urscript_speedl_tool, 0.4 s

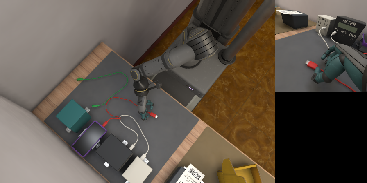R 75 1139 245, 48 85 -24, -45 0 -89, 17, tips 14 19 90, 14 60 92, 6 37 62. Base. Camera 1158, 1 96 30, 100 -1 0

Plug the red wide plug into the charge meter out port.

speedl(in_tool([0.003, 0.001, 0.044, -0.02, 0.00, 0.02]), a=5)
rq_move(215)
set_thumb([0.000, 0.010, 0.000])
set_index([0.000, -0.010, 0.000])
set_middle([0.000, 0.000, 0.000])
set_base([0.000, 0.000, 0.000])
